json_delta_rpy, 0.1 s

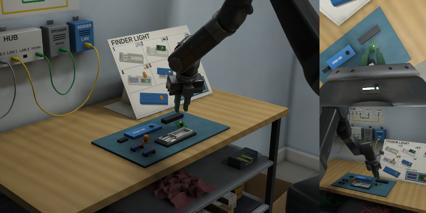R 686 99 74, 33 -8 -94, -24 -97 0, 20. Camera -533 878 602, 82 -47 -34, -50 -87 0

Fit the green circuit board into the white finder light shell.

{"arm": {"position": {"x": 2.4, "y": -1.3, "z": -6.7}, "rotation": {"roll": 0.0, "pitch": -0.1, "yaw": -1.3}}}
